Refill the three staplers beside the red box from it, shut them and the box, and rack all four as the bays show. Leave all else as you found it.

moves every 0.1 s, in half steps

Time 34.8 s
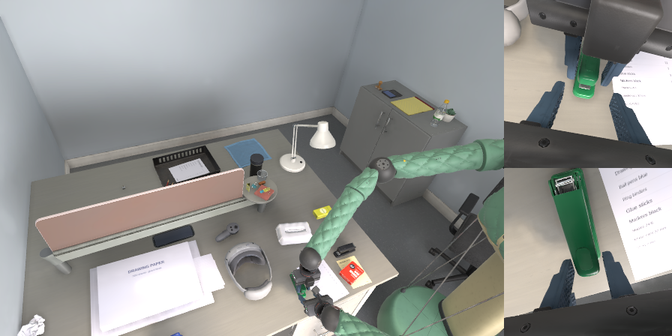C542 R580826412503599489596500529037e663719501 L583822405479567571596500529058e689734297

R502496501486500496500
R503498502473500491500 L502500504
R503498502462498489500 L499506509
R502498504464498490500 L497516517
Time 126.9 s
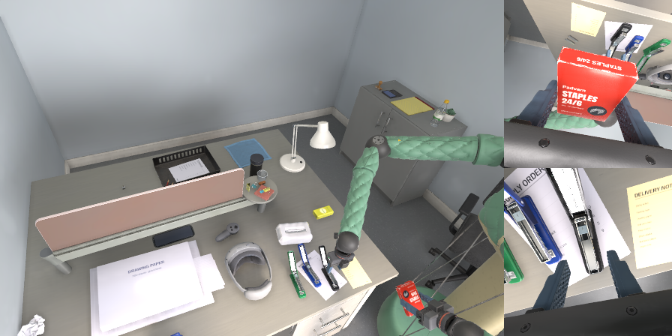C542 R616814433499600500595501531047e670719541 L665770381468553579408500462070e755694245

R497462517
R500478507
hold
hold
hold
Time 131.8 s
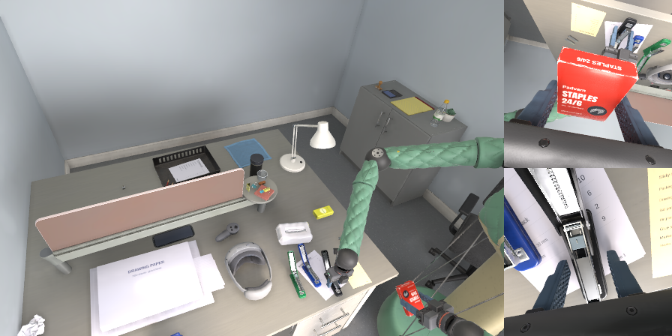C542 R619834425500600500595500533047e670729530 L665770381468553579408500462070e755694245

hold
R502498501500500500482
hold
hold
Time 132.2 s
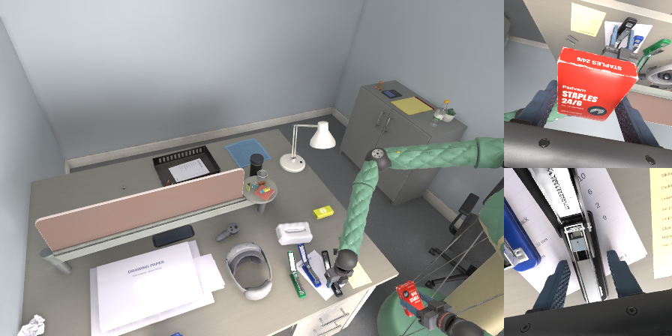C542 R619834424500600500595500533047e670729530 L665770381468553579408500462070e755694245

hold
hold
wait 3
R503492502
R503488502
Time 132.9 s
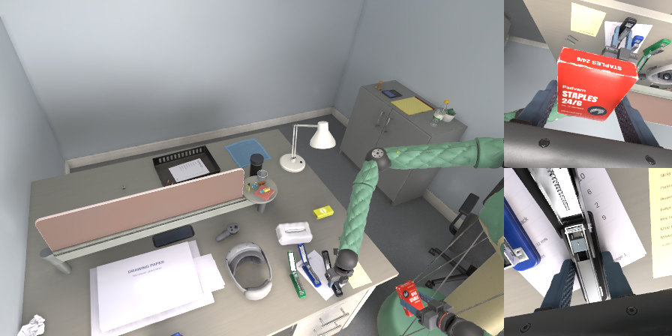C542 R619834424500600500594500533035e670729530 L665770381468553579408500462070e755694245

R502480504
R508474507
R521476515
R538482526
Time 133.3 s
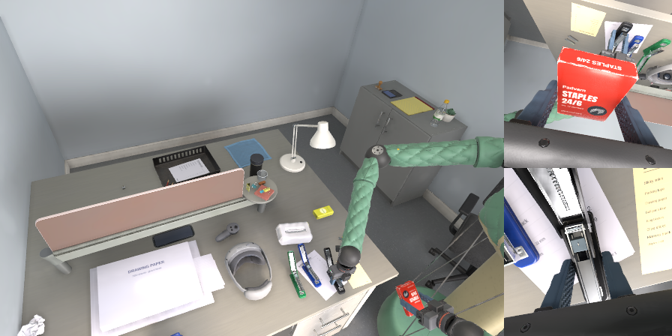C542 R621830426500600500594500533035e670727533 L665770381468553579408500462070e755694245

R554488538500502500500
R564494546e514498546
R567498548500502500500e515498544
R570498547e519500546
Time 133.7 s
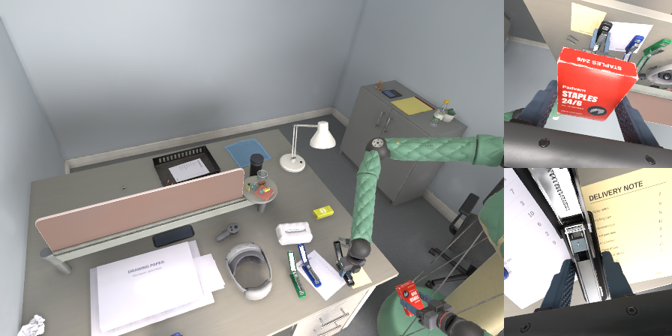C542 R636829436499600500595501531035e674726545 L665770381468553579408500462070e755694245

R570498547501502498500e521502546
R569498549501504498500e523504547
R569498549e525502548
R570498547500502500500e525500548
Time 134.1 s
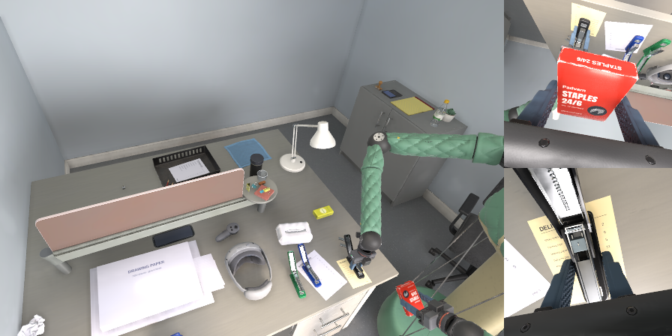C542 R651829446500600500596500529035e679726558 L665770381468553579408500462070e755694245

R570496547500502500500
R566498545
R562500545500502500500
R558502540
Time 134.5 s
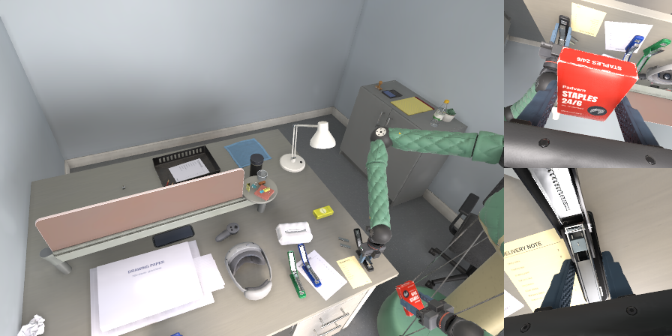C542 R664830456499600500596501528035e686726569 L665770381468553579408500462070e755694245

R541508529500502500500
R523514516
R512516507
R505514503
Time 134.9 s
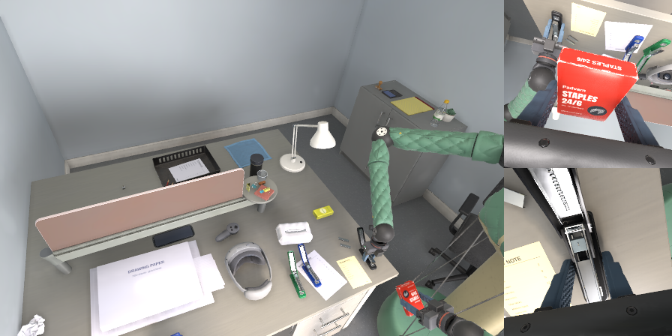C542 R669833459500600500596500527035e690728573 L665770381468553578408500462070e755694245

R502508501
R502504501
hold
hold
hold
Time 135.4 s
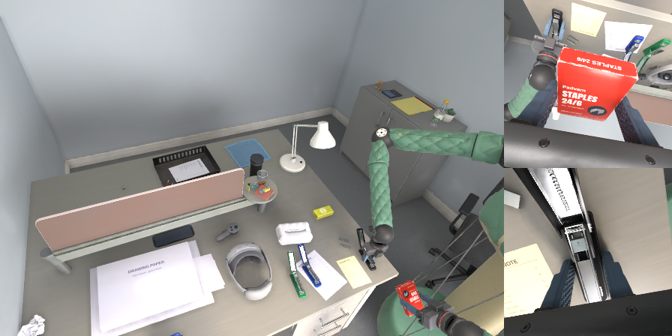C542 R669834459500600500596500527035e690729572 L665770381468553579408500462070e755694245

R502498501500500500512
hold
hold
R501496503
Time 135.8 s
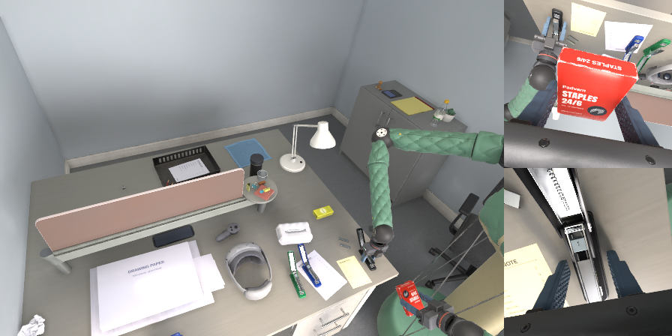C542 R669834459500600500596500527047e690729572 L665770381468553579408500462070e755694245

R501492503
R502486501
R502470501e490482497
R502452501
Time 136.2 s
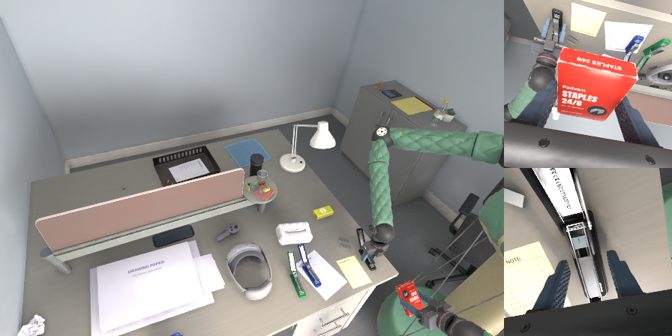C542 R669831459500600500596500527047e689727573 L665770381468553579408500462070e755694245

R501434505
R499420513
R497408520
R496402521e500442523
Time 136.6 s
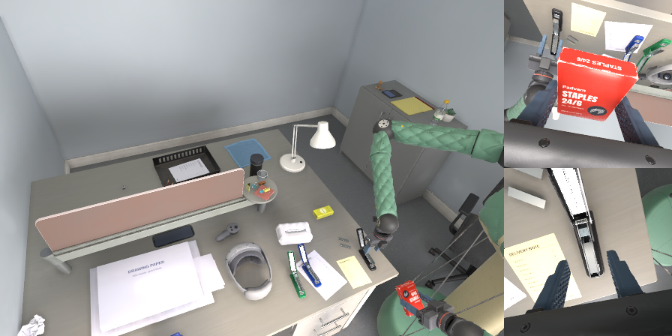C542 R668815461499600500596501527047e690718578 L665770381468553579408500462070e755694245

R496416521
R498438515
R501466510
hold
